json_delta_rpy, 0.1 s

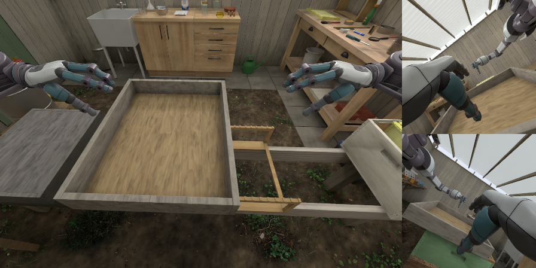R 595 -300 1130, -1 71 -71, 0 71 71, 112, tips 21 -8 153, 30 124 155, 6 124 154. L 593 308 1131, 1 -71 -71, 0 71 -71, 112, tips 21 8 153, 30 -124 155, 6 -124 155. Base. Head 0 49. Camera 203 1 1419, 66 0 -75, 0 -100 0

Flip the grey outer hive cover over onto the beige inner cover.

{"base": {"forward": 2.2, "left": 14.7, "turn_left": -0.1}}
